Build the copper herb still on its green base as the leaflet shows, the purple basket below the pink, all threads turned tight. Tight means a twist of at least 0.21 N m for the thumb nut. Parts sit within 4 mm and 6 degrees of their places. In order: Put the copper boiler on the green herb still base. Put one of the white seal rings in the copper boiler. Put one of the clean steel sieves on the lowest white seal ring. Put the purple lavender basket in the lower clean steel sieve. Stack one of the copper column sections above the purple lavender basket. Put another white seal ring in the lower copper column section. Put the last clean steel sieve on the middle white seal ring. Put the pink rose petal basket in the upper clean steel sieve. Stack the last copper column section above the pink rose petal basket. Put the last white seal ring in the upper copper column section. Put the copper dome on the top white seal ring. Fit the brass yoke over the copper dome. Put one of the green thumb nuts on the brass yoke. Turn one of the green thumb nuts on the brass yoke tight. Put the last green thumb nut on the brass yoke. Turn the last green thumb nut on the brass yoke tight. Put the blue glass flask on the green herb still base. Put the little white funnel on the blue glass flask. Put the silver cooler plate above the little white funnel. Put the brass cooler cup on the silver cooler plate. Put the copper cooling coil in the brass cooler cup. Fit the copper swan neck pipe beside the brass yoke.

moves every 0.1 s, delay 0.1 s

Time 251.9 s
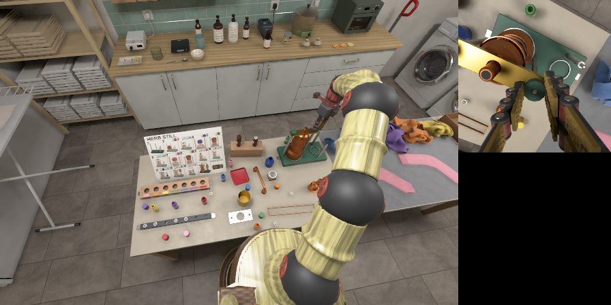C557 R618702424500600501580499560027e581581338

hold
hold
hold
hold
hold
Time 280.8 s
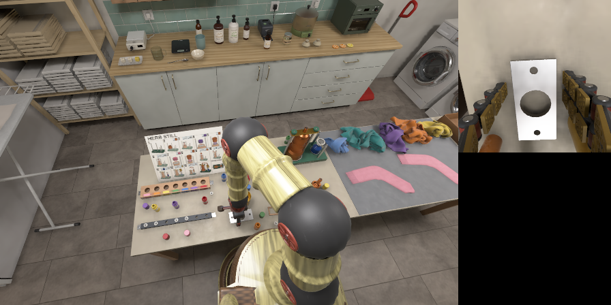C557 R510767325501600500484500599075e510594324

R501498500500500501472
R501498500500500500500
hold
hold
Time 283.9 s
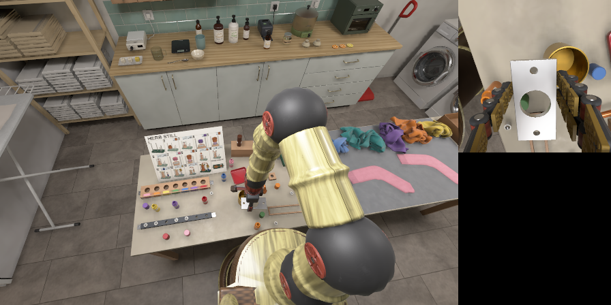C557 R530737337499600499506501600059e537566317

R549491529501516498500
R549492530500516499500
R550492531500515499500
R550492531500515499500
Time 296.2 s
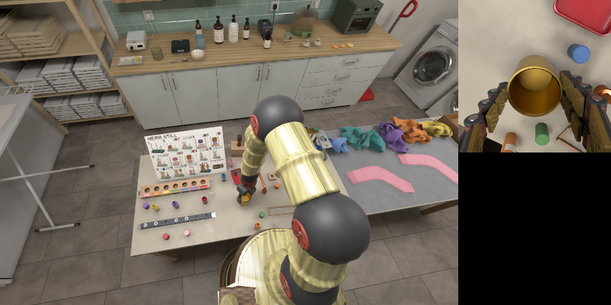C557 R521751347500600500572500569067e526580327

hold
hold
hold
R502489499
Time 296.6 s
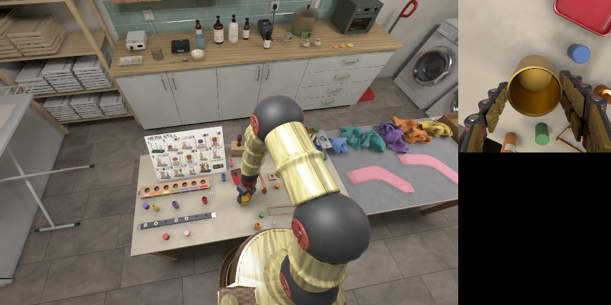C557 R521751347500600500572500569067e526580327

R505477501
R513463507
R522456511
R531458517
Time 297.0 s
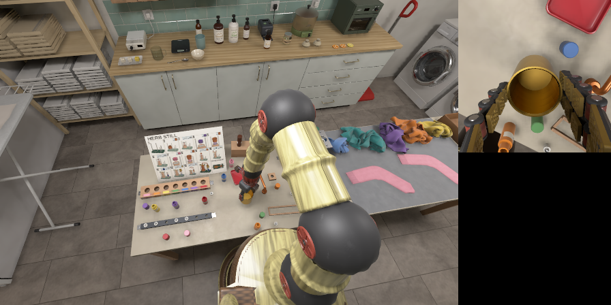C557 R526739349500600500572500569067e532569321

R539466520
R545476524
R549483527
R551487527
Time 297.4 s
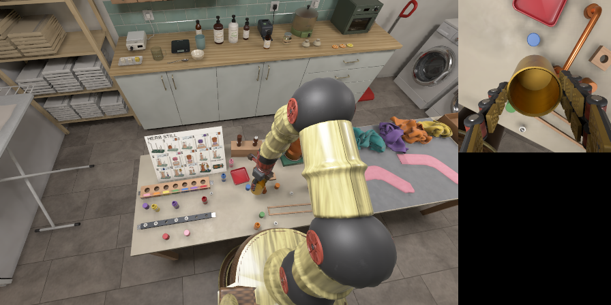C557 R543729359500600500572501569067e544563319

R552487527
R552486527
R552485527
R551486527
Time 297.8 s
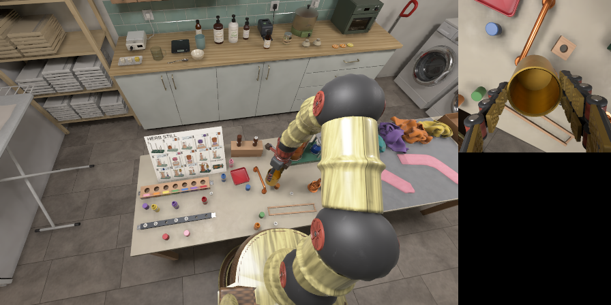C557 R563724369500600499572501569067e556563320

R551486528
R551487527
R552486528
R551486527
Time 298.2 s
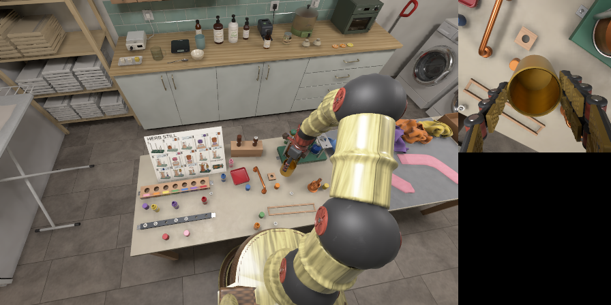C557 R584719381500600499572501569067e567565322

R551486527
R550486527
R550486527
R550486527
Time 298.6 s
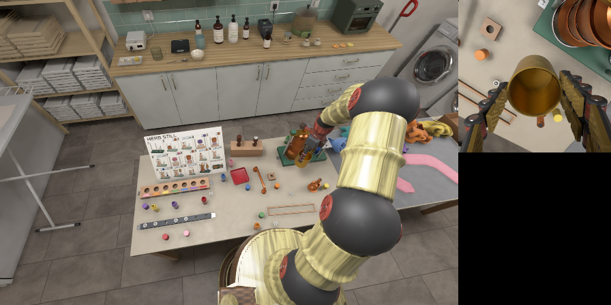C557 R605714392500600499572501569067e576569325

R549486527
R548486528
R546486531
R544486534501501500500
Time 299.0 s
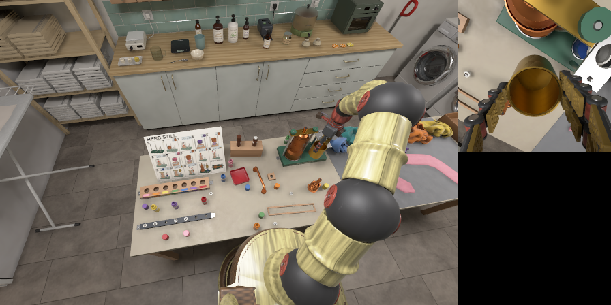C557 R625709404500600499572501569067e586576330

R540487537
R532492541501500499500
R521497543
R508500536
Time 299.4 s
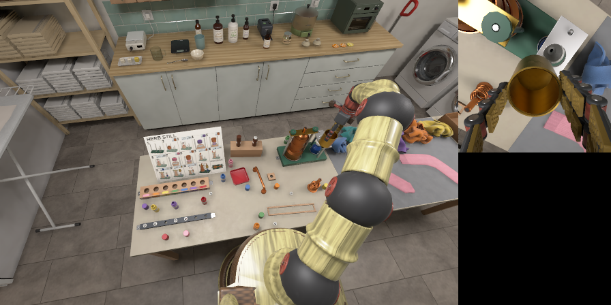C557 R639707421499600499572501569067e593591339

R500500525
R496499511
R497496502
hold
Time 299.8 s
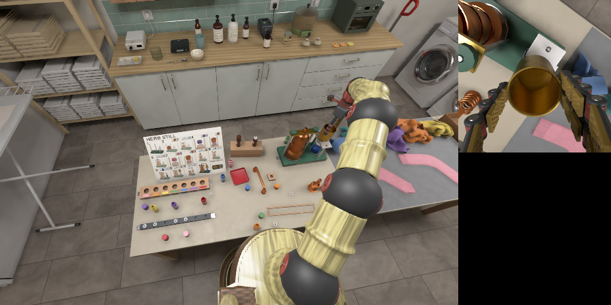C557 R639708427500600500572500569067e593596341

R500497498
hold
hold
R497497499
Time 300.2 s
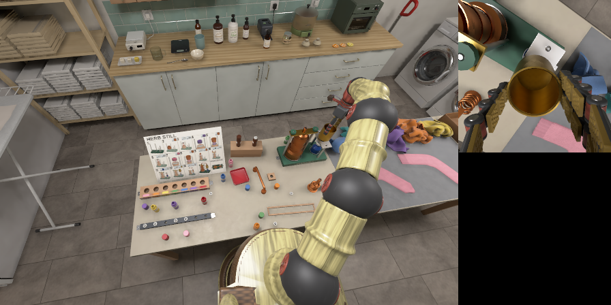C557 R640708427500600500572500569067e593597342

R496497499
hold
hold
hold
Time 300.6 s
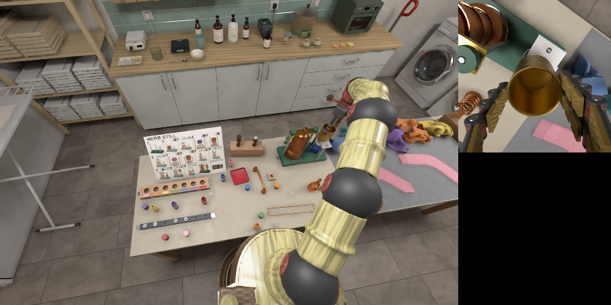C557 R639708428500600500572500569067e593596342

hold
R500500497
R500503495
R500506496
R499506498
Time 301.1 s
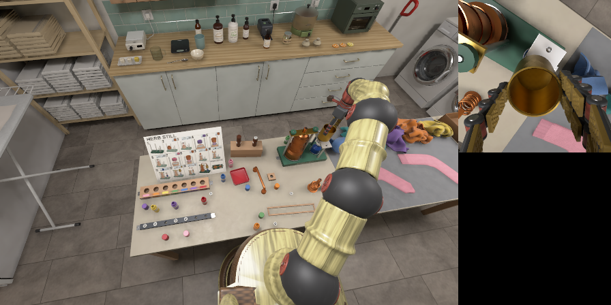C557 R639710427500600500572500569067e593597342

R499506499
R498504498
R499501498
hold
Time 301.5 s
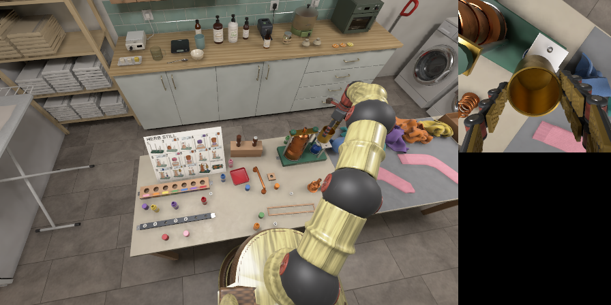C557 R640712427500600500572500569067e594599342

hold
R499501498500500500515
hold
hold
hold
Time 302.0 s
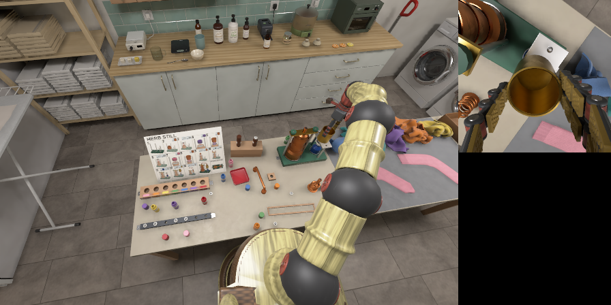C557 R640712427500600500572500569067e594599343

hold
hold
hold
hold
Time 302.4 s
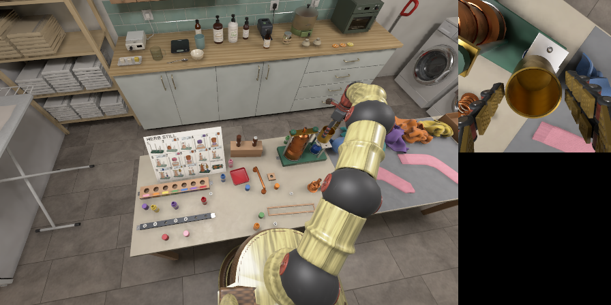C557 R640713427500600500572500569082e594599342

hold
hold
hold
hold
R498497498
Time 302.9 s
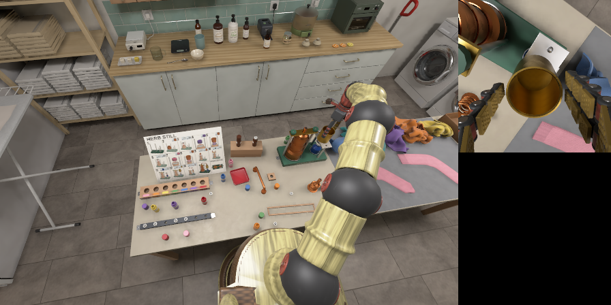C557 R640713427500600500572500569082e594599343

R498496497
hold
hold
hold
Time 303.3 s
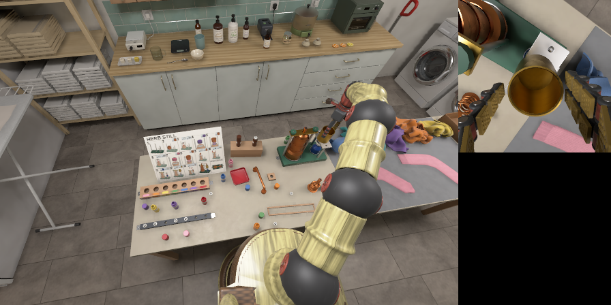C557 R640712427500600500572500569082e594598342

hold
R499488499
R499477498
R498465493500501500500
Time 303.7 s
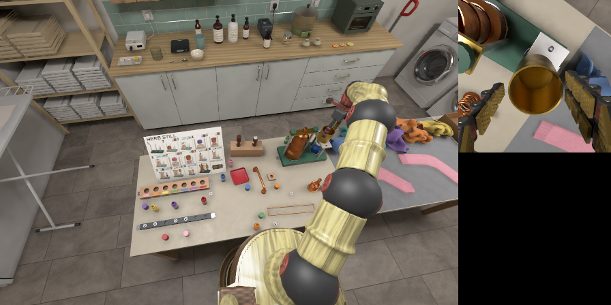C557 R639709426500600500572500569082e593596341

R496462485500503500500
R493470475500505500500
R490485465500506500460
R488505457500508500460
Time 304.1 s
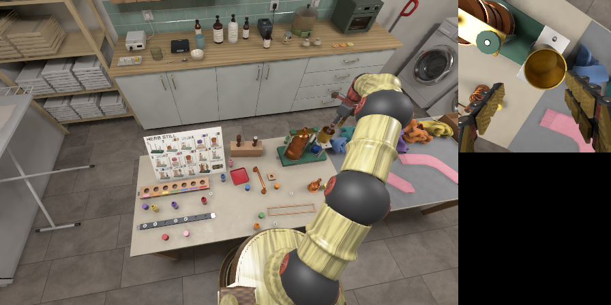C557 R637698418500600500576499565082e591582334

R488517455500509500460
R487526452499509501500
R488528452499509501460
R487529452499509500461
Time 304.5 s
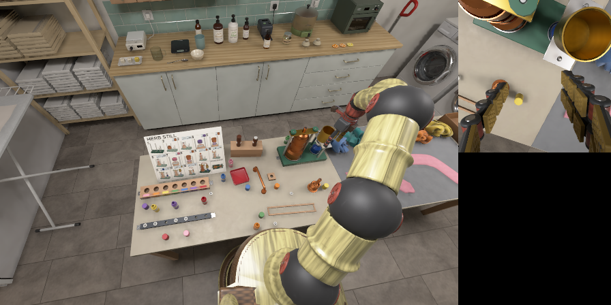C557 R633708399500600501584500554064e590575327

R487529453499509500500
R487529453500509500500
R488529453500508500500
R488528454500508500500
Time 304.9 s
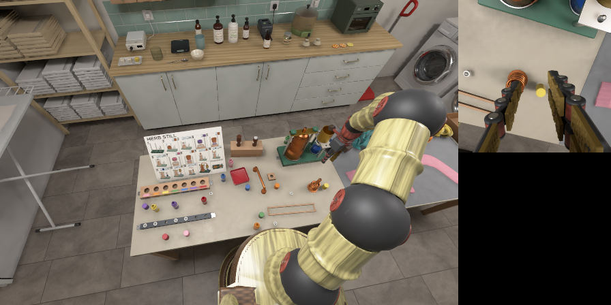C557 R628721380500600501590500543033e590573322

R489526458499508500500
R491520467499506500500
R493513478500504500500
R496505489
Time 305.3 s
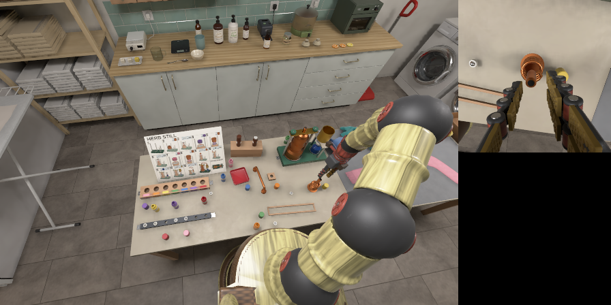C557 R625730367500600500594500535033e591574319

hold
hold
hold
R500505500499500500500
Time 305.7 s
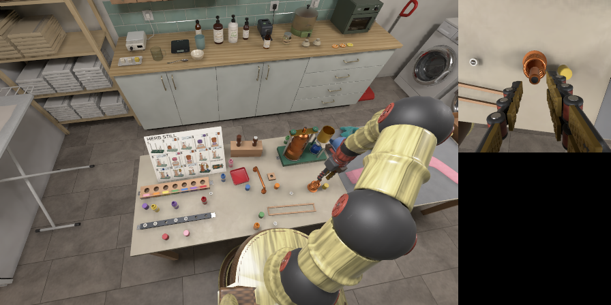C557 R624731366500600500594500534033e591574319

R500513501
R499517501
R499516500
R499515499
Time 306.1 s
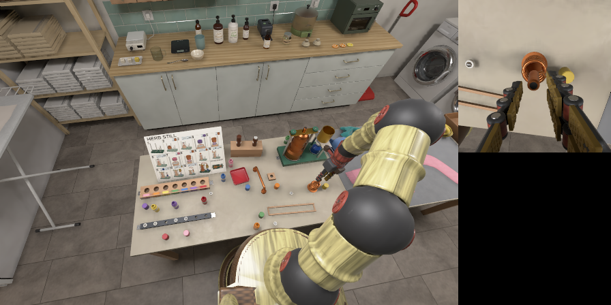C557 R624738367500600499594501534033e593579322

R499514498
R499511498
R499508498
R499504499
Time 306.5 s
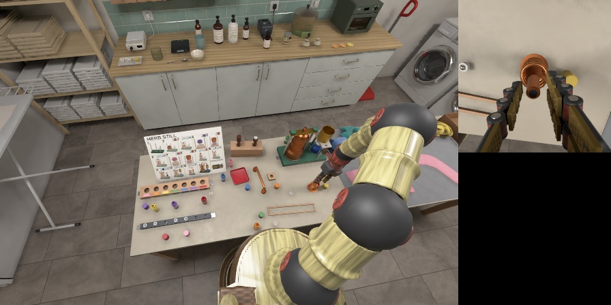C557 R624743366500600499594500534033e594583324

hold
R499498500
R499498499500500500467
hold
hold
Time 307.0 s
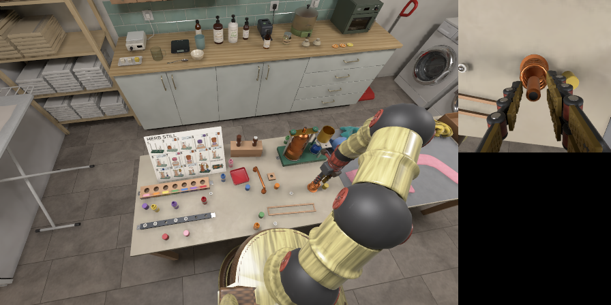C557 R624744367500600499594501534033e595584324

hold
hold
hold
hold
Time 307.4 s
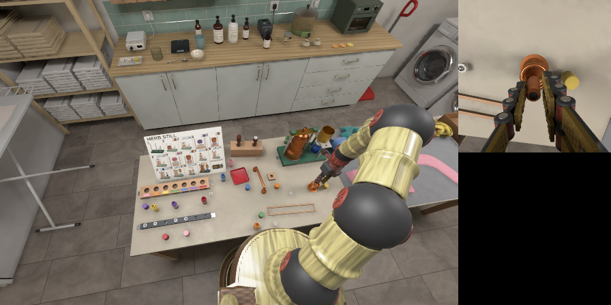C557 R624744367500600499594501534017e595584324

hold
hold
hold
hold
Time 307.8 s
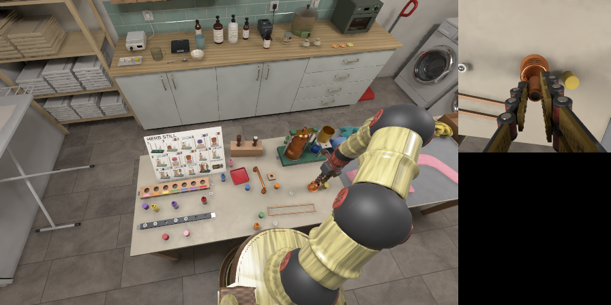C557 R624744367500600499594501534016e595584324

hold
R499489500
R500478503
R503465512
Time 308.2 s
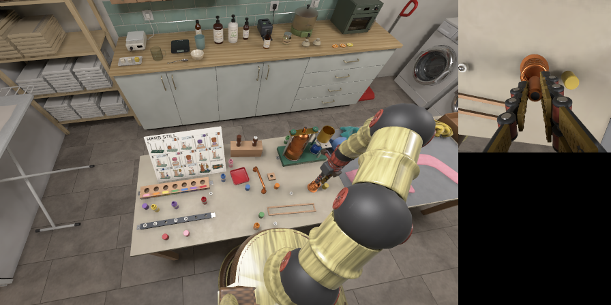C557 R624742367500600499594500534016e593581323

R504459520500500500500
R506454528
R506453530
R508452531500501500500
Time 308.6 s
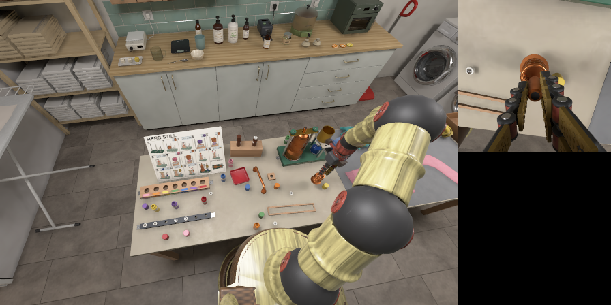C557 R627725376500600500594500534016e590573322

R508453530
R507453530
R506453530
R506453530
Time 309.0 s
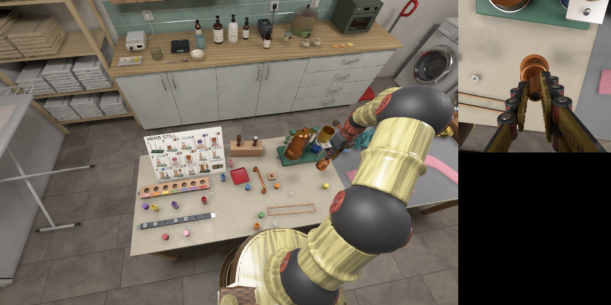C557 R630706389500600499594501533016e587568321

R507453530
R507453530
R507456531
R508467535501501499500
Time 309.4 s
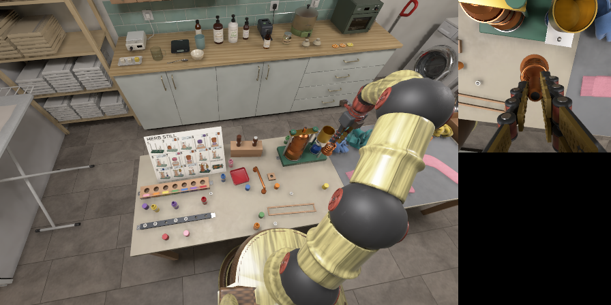C557 R633688401500600499594501533016e587567323

R509480539
R510491543
R510495544
R508497535
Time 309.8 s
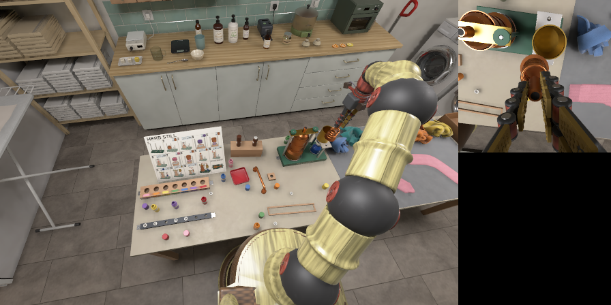C557 R638680419500600499595500532016e590578334

R504497523501501500500
R501496509
hold
hold
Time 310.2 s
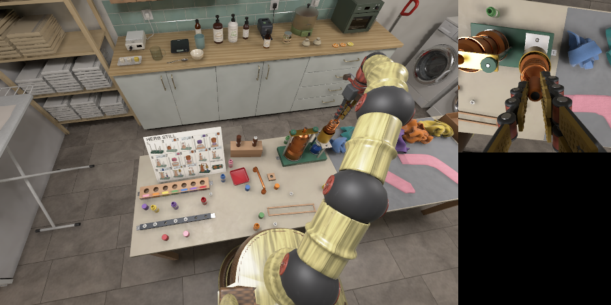C557 R639681427500600499595501531016e591583336

hold
hold
hold
R499498500
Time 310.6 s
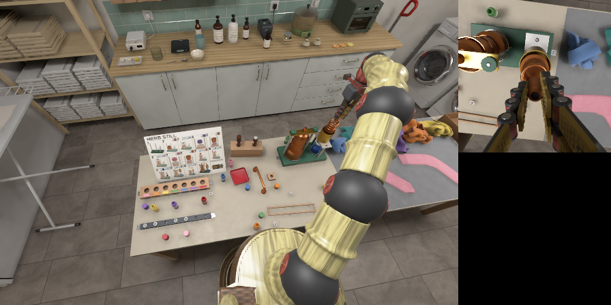C557 R640680427500600499595500531016e591584337

R499498499
hold
hold
R498500498
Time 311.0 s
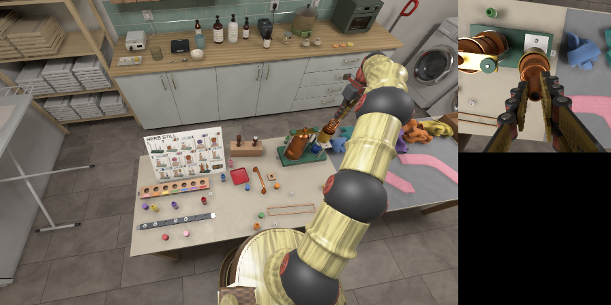C557 R640681427500600499595500531016e591584337

R498503498501500500500
R498508498
R499510498
R499512498
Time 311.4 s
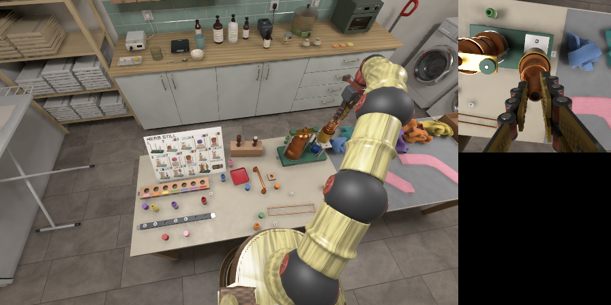C557 R640683427500600500595500531016e591585338

R499513498
R499513498
R498512498
R498512498
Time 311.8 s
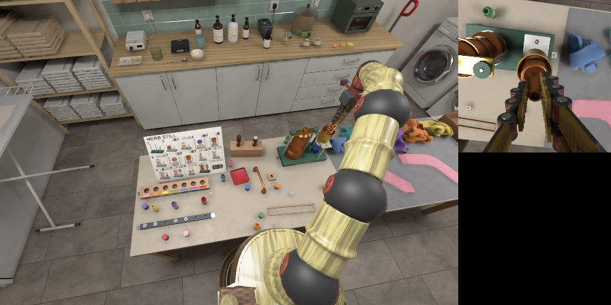C557 R640690427500600500595500531016e592588339

R498512499
R499512499
R499512499
R499513498
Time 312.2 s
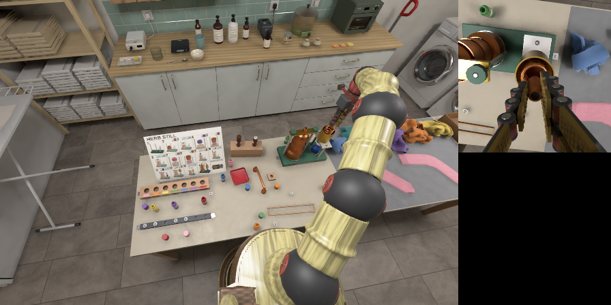C557 R640696427500600500595500531016e592591340

R499513498
R499509498
R498506498
hold
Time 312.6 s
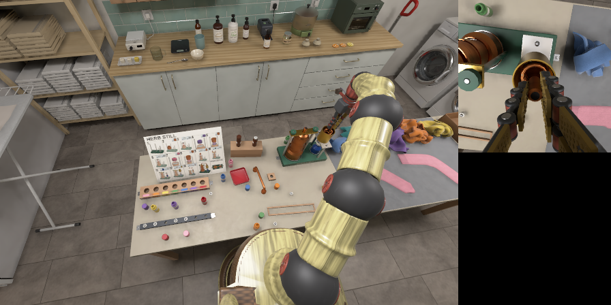C557 R640702427500600500595500531016e593593340

R498499498
hold
hold
R499500498500500500515
hold
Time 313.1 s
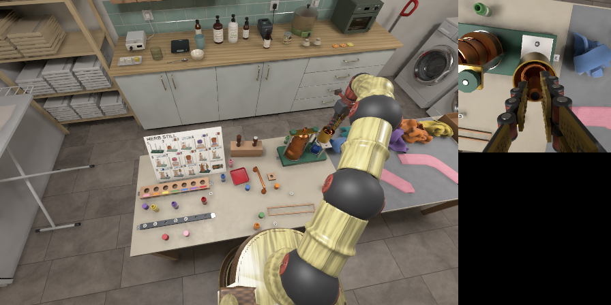C557 R640702427500600500595500532016e593593341

hold
hold
hold
hold
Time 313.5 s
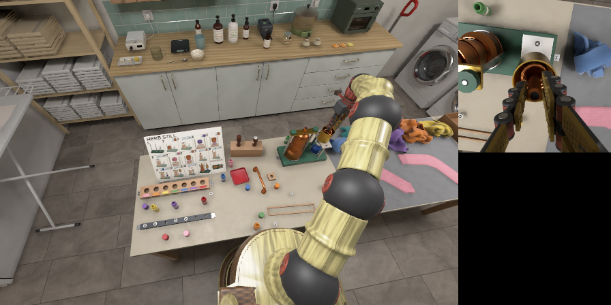C557 R640703427500600500595500532029e593593341

hold
hold
hold
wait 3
R499497498
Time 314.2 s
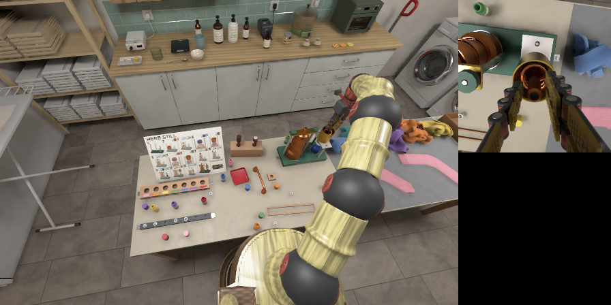C557 R640703427500600500595500532031e593593341

hold
R498497498
hold
hold
R499487498
